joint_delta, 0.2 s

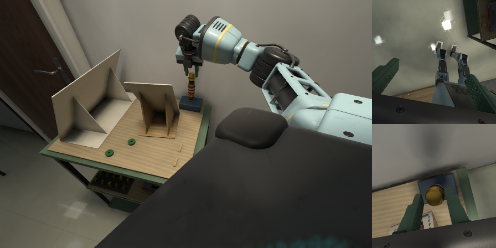R joints 98 59 -71 72 -117 94 71, 562 -559 213, 16 -31 -94, -89 -46 0, 36. L joints 151 59 -91 131 -47 102 -103, 259 239 389, 0 0 -100, 0 -100 0, 110. Torso joints 483. Base. Head -46 46. Camera 114 -58 557, 49 -50 -71, -72 -70 0

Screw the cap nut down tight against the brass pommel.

R482553517541560417229500 L500499500500500500500500
